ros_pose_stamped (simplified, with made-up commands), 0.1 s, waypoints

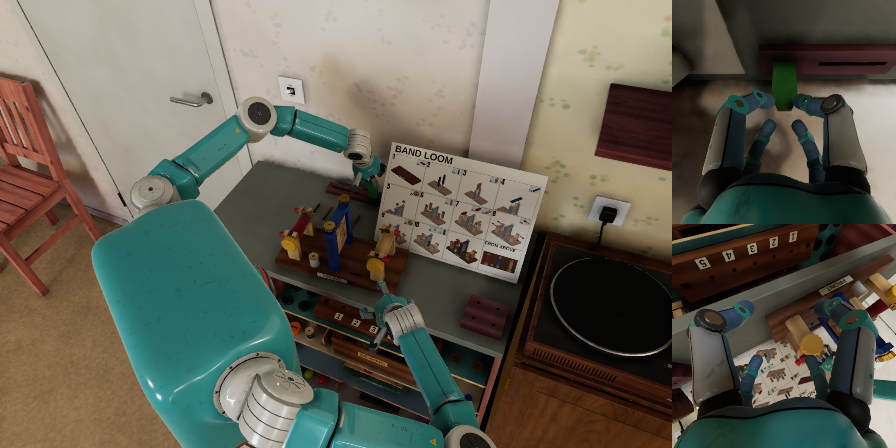R 407 -62 92, 25 67 -70, 23 66 72, 83, tips 0 -48 123, 49 0 123, 0 48 123, -48 0 123. L 660 333 104, 38 22 -90, -91 29 -31, 32, tips 0 23 123, 23 0 123, 0 -23 123, -22 0 123. Base. Camera -12 -630 1125, 33 61 -72, 83 -55 -8
right_pose: {position: {x: 0.4068, y: -0.0623, z: 0.0922}, orientation: {x: 0.160, y: 0.907, z: 0.382, w: 0.072}}
right_gripper: {position: 0.0834}
right_thumb: {thumb_x: 0.0000, thumb_y: -0.0483, thumb_z: 0.1230}
right_index: {index_x: 0.0486, index_y: 0.0000, index_z: 0.1229}
right_middle: {middle_x: 0.0000, middle_y: 0.0484, middle_z: 0.1228}
right_ring: {ring_x: -0.0481, ring_y: 0.0000, ring_z: 0.1229}
left_pose: {position: {x: 0.6603, y: 0.3333, z: 0.1044}, orientation: {x: -0.595, y: 0.772, z: -0.029, w: 0.222}}
left_gripper: {position: 0.0317}
left_thumb: {thumb_x: 0.0000, thumb_y: 0.0225, thumb_z: 0.1233}
left_index: {index_x: 0.0227, index_y: 0.0000, index_z: 0.1230}
left_middle: {middle_x: 0.0000, middle_y: -0.0226, middle_z: 0.1233}
left_ring: {ring_x: -0.0223, ring_y: 0.0000, ring_z: 0.1227}
base: {forward: 0.0000, left: 0.0000, turn_left: 0.000}

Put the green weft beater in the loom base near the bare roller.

right_pose: {position: {x: 0.4070, y: -0.0618, z: 0.0917}, orientation: {x: 0.163, y: 0.909, z: 0.379, w: 0.066}}
right_gripper: {position: 0.0838}
right_thumb: {thumb_x: 0.0000, thumb_y: -0.0485, thumb_z: 0.1230}
right_index: {index_x: 0.0490, index_y: 0.0000, index_z: 0.1229}
right_middle: {middle_x: 0.0000, middle_y: 0.0482, middle_z: 0.1229}
left_pose: {position: {x: 0.6594, y: 0.3321, z: 0.0795}, orientation: {x: -0.595, y: 0.772, z: -0.030, w: 0.222}}
left_gripper: {position: 0.0310}
left_thumb: {thumb_x: 0.0000, thumb_y: 0.0221, thumb_z: 0.1233}
left_index: {index_x: 0.0220, index_y: 0.0000, index_z: 0.1229}
left_middle: {middle_x: 0.0000, middle_y: -0.0225, middle_z: 0.1234}
left_ring: {ring_x: -0.0220, ring_y: 0.0000, ring_z: 0.1227}
base: {forward: -0.0008, left: -0.0001, turn_left: 0.001}
